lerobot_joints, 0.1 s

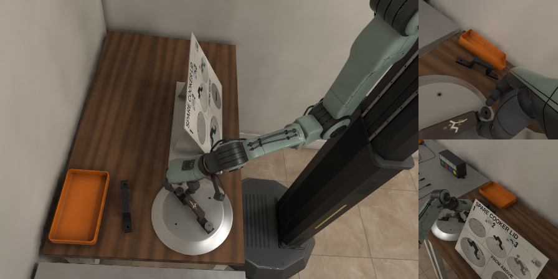R joints -29 -8 106 -22 -67 38, 486 162 918, 0 0 -100, 99 -11 0, 21, tips 19 29 149, 20 84 150, 8 53 89, -13 48 80. Torso joints 834. Base. Camera 499 588 1862, -9 -55 -83, -99 -3 13
{"j1.pos": -28.9, "j2.pos": -8.2, "j3.pos": 105.7, "j4.pos": -22.1, "j5.pos": -67.4, "j6.pos": 38.2, "grip.pos": 18, "thumb_x.pos": 18.9, "thumb_y.pos": 28.7, "thumb_z.pos": 148.7, "index_x.pos": 19.6, "index_y.pos": 84.4, "index_z.pos": 150.4, "middle_x.pos": 8.2, "middle_y.pos": 52.7, "middle_z.pos": 89.4, "ring_x.pos": -13.2, "ring_y.pos": 48.3, "ring_z.pos": 79.9, "t1.pos": 833.5, "forward.pos": 0.0, "left.pos": 0.0, "turn_left.pos": 0.0}

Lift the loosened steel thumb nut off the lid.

{"j1.pos": -28.9, "j2.pos": -8.2, "j3.pos": 105.3, "j4.pos": -22.1, "j5.pos": -66.9, "j6.pos": 38.2, "grip.pos": 18, "thumb_x.pos": 19.0, "thumb_y.pos": 28.5, "thumb_z.pos": 148.7, "index_x.pos": 19.4, "index_y.pos": 84.1, "index_z.pos": 150.4, "middle_x.pos": 8.1, "middle_y.pos": 52.1, "middle_z.pos": 88.7, "ring_x.pos": -13.2, "ring_y.pos": 48.2, "ring_z.pos": 79.2, "t1.pos": 833.6, "forward.pos": -0.1, "left.pos": 0.0, "turn_left.pos": 0.0}
